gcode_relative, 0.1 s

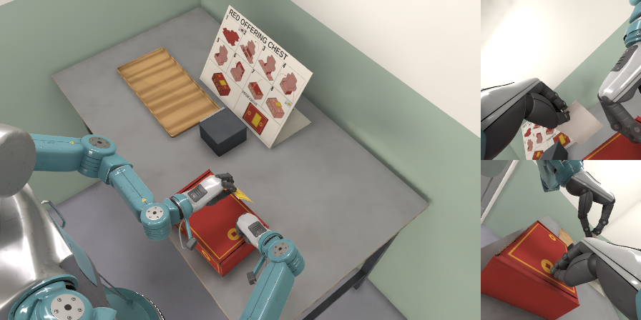R 515 -197 97, 5 34 -94, 13 93 34, 0, tips 14 47 122, 24 48 125, 4 49 124. L 538 -116 199, 71 1 -71, -71 -1 -71, 0, tips 15 -40 124, 22 -51 125, 4 -51 125. Base. Camera 199 -578 1173, 36 44 -83, 77 -64 -1

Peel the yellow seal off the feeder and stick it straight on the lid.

T1 G91 G1 X0.0 Y0.0 Z0.0 A0.0 B0.0 C0.0 S0.5
